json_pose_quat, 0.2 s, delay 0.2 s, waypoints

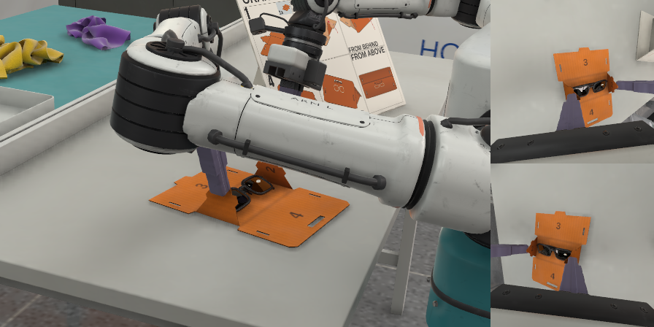R 465 -171 57, 3 37 -93, -6 -93 -37, 0. L 475 -10 57, -3 -38 -93, -6 -92 38, 0. Base. Camera -27 906 515, 42 -83 -37, -88 -47 6
{"right": {"position": [0.465, -0.171, 0.057], "rotation": [0.188, -0.982, 0.032, -0.007], "gripper": 0.000}, "left": {"position": [0.475, -0.010, 0.057], "rotation": [0.191, 0.981, -0.032, -0.008], "gripper": 0.000}, "base": [0.000, 0.000, 0.000]}

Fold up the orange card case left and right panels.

{"right": {"position": [0.465, -0.169, 0.056], "rotation": [0.189, -0.981, 0.032, -0.007]}, "left": {"position": [0.475, -0.013, 0.056], "rotation": [0.192, 0.981, -0.032, -0.007]}, "base": [-0.001, 0.000, 0.000]}
